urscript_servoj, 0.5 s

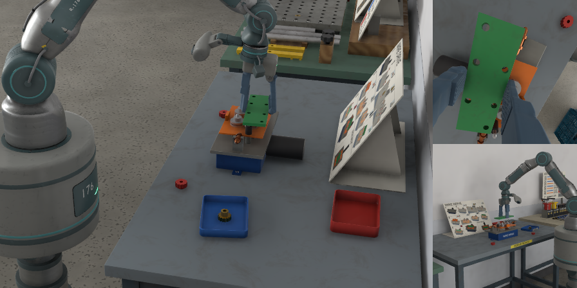R joints -24 31 98 2 56 -73, 522 229 161, -9 -1 -100, -99 -11 9, 57. Torso joints 208. Base. Camera 867 -1450 941, -22 86 -46, 97 25 2
servoj([-0.4214, 0.5384, 1.7059, 0.0367, 0.9789, -1.2783])
rq_move(94)
set_torso([0.208])
set_base([0.000, 0.000, 0.0000])

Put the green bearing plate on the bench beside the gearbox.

servoj([-0.2350, 0.6726, 1.5596, -0.0045, 0.9950, -1.5841])
rq_move(121)
